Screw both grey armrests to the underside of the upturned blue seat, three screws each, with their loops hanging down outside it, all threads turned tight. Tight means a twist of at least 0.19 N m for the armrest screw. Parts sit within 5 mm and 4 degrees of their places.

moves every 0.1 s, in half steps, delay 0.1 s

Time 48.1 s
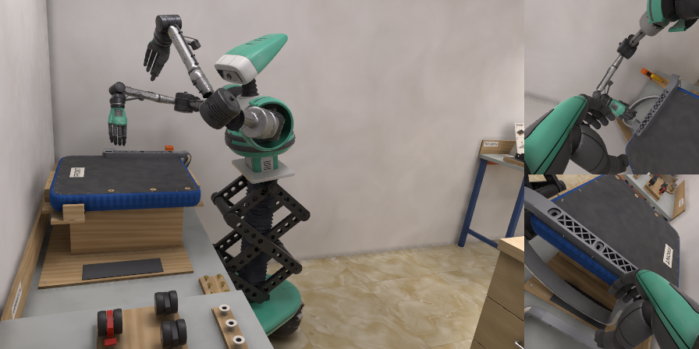C517 R352611691491598520533522408059t515510624i521584625m504584625r487585621l472587609e412572747 L409531612464593509516516402057t515489624i521417625m504418625r488417622l472415609e475545546

R452552561511500509500
R468570542508500507500
R484592521
R494604506
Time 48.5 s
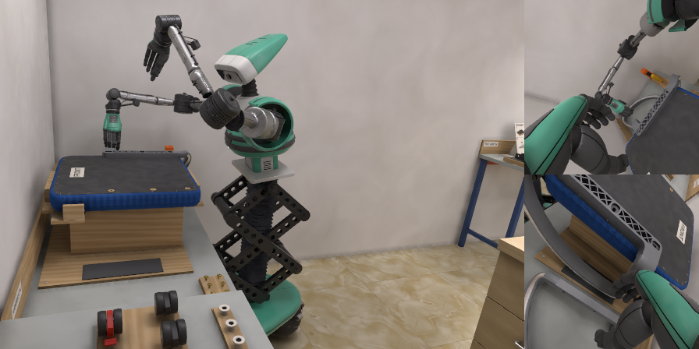C517 R343621702487596526532529410059t515510624i521584625m504584625r487585621l472587609e412574746 L408531612464593509516516402057t515489624i521417625m504418625r488417622l472415609e475545546

R501612498
R502610497e501532489
R504596497
R502576497
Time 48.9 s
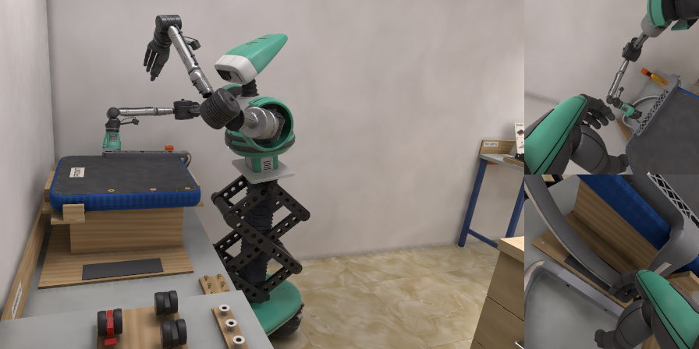C517 R342644703486595527532530410059t515510624i521584625m504584625r487585621l472587609e412582744 L408531612464593509516516402057t515489624i521417625m504418625r488417622l472415609e475545547

R501548498
R501524498
R501506498
hold
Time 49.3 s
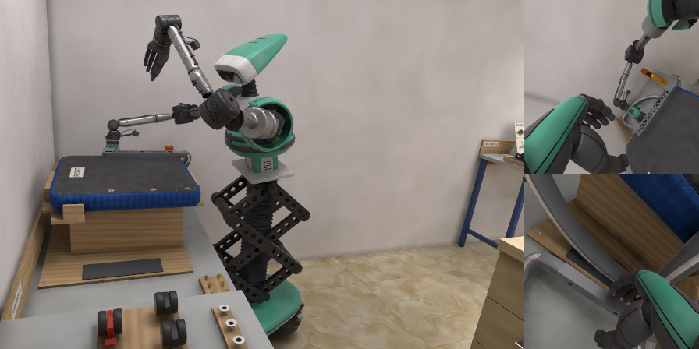C517 R342655702486595527532530410059t515510624i521584625m504584625r487585621l472587609e412586741 L408531612464593509516516402057t515489624i521417625m504418625r488417622l472415609e475545547

R502500501
hold
R500500500
R499508497
R499518493
